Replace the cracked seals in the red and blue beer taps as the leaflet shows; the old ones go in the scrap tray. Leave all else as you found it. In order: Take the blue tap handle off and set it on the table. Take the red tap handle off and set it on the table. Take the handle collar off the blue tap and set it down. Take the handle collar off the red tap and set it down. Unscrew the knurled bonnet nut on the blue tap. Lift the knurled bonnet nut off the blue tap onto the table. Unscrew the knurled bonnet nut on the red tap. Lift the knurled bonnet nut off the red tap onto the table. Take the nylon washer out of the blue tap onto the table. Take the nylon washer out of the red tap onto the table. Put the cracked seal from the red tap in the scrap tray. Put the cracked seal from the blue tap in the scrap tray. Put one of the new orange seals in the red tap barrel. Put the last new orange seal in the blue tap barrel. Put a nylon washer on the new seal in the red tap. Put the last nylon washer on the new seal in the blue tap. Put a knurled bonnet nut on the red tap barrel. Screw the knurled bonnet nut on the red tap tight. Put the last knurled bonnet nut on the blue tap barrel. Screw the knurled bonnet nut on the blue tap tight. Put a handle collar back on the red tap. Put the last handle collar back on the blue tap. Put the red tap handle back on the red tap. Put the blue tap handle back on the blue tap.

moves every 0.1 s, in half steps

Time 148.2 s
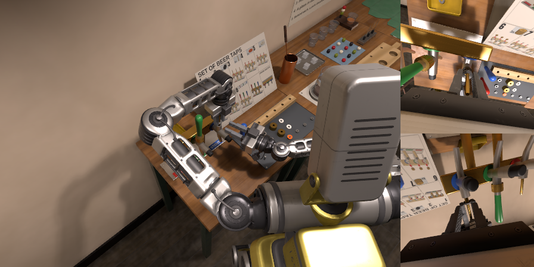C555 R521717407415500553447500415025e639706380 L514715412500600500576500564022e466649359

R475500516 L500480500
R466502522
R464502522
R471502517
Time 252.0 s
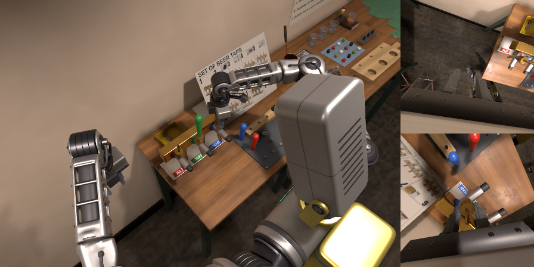C555 R514718412500600500521500402031e585657418 L437677328500600500572500570034e457640261

R500506500500568500500e500490498
R500506500500596500500
R500506500500610500500
R500506500500612500500
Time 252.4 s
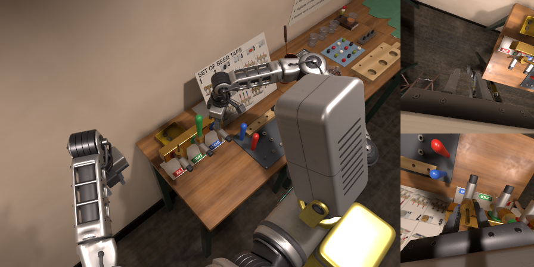C555 R514718412500600500463500407031e585655417 L437677327500600500572500570034e457640261

R500506500500612500500
R500506500500614500500
R500506500500614500500e499484496
R500506500500614500500
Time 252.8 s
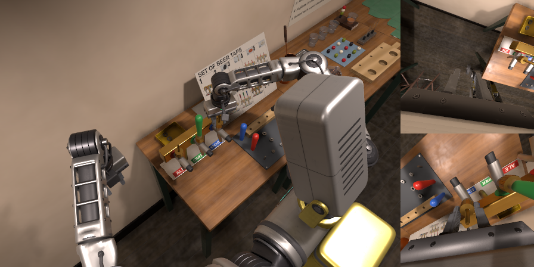C555 R514718412500600500403500474031e585653417 L437677328500600500572500570034e457640261

R500506500500614500500
R500506500500612500500
R500506500500612500500
R500506500500608500500
